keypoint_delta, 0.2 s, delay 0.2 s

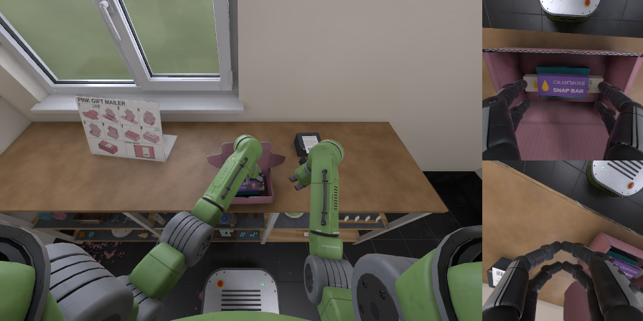R 237 656 360, 0 98 20, -90 9 -43, 0, tips 19 -8 146, 18 5 146, -18 5 146, -18 -8 146. L 22 709 393, 0 100 7, -100 1 -3, 110, tips 18 63 146, 18 -63 146, -18 -63 146, -18 63 146. Base. Head 0 54. Camera 1599, 0 81 58, 100 0 0

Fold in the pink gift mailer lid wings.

R500500500504500502496501498t500503500i500496499m500497499r500504499 L500481500528500501473500499t500487500i500516500m500515500r500484500 B500500500
